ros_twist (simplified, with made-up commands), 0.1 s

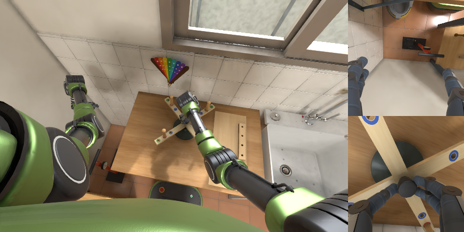R 539 15 123, -8 18 -98, -44 88 20, 26, tips 0 -22 145, 12 21 146, -12 21 146. L 442 593 158, 0 0 -100, -100 0 0, 126, tips 0 75 145, 12 -74 147, -12 -74 147. Camera 98 14 1002, 46 9 -88, 19 -98 0

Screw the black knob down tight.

right_twist: {linear: {x: -0.006, y: 0.005, z: 0.000}, angular: {x: 0.08, y: 0.07, z: -2.22}}
right_gripper: {position: 0.011}
right_thumb: {thumb_x: 0.000, thumb_y: 0.000, thumb_z: 0.000}
right_index: {index_x: 0.000, index_y: 0.000, index_z: 0.000}
right_middle: {middle_x: 0.000, middle_y: 0.000, middle_z: 0.000}
left_twist: {linear: {x: 0.000, y: 0.000, z: 0.000}, angular: {x: 0.00, y: 0.00, z: 0.00}}
left_gripper: {position: 0.126}
left_thumb: {thumb_x: 0.000, thumb_y: 0.000, thumb_z: 0.000}
left_index: {index_x: 0.000, index_y: 0.000, index_z: 0.000}
left_middle: {middle_x: 0.000, middle_y: 0.000, middle_z: 0.000}
